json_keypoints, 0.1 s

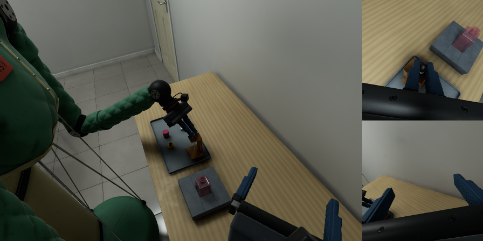R 606 -473 406, 79 58 -19, 60 -80 4, 110. L 583 -62 141, 35 -62 -70, -87 -49 0, 11. Camera 421 -564 739, 17 69 -70, 93 -34 -11
{"right": {"points": [510.6, -542.7, 429.1, 567.1, -421.1, 403.7, 644.5, -525.5, 409.0]}, "left": {"points": [541.2, 12.4, 224.7, 569.5, -70.0, 140.7, 596.9, -54.7, 140.8]}}

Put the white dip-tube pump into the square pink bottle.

{"right": {"points": [510.7, -542.7, 429.0, 567.2, -421.1, 403.6, 644.5, -525.4, 409.1]}, "left": {"points": [541.6, 12.0, 268.4, 574.8, -67.6, 184.4, 592.3, -57.8, 184.4]}}
